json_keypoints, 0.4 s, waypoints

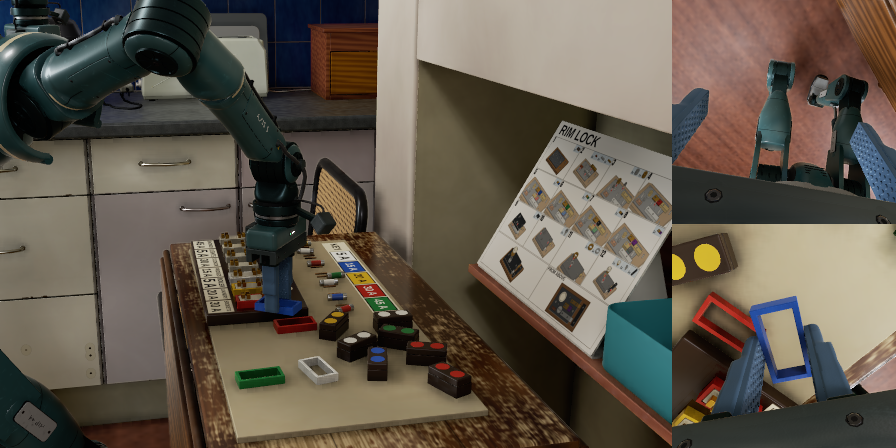R 240 -485 825, 0 0 -100, -97 -26 0, 31. L 310 167 1076, 0 0 -100, 0 -100 0, 110. Base. Camera -702 -1288 1294, 77 57 -27, 60 -80 1
{"right": {"points": [239.6, -485.0, 945.3, 264.7, -478.4, 825.3, 215.0, -491.8, 825.2]}, "left": {"points": [310.3, 167.6, 1195.9, 310.5, 102.4, 1076.0, 310.3, 232.4, 1075.8]}, "base": [0.0, 0.0, 0.000]}

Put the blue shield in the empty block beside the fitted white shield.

{"right": {"points": [334.9, -356.5, 952.6, 355.2, -342.9, 832.5, 314.4, -371.0, 832.7]}, "left": {"points": [310.7, 167.3, 1195.9, 310.8, 102.1, 1076.0, 310.6, 232.1, 1075.8]}, "base": [0.1, 0.0, 0.000]}
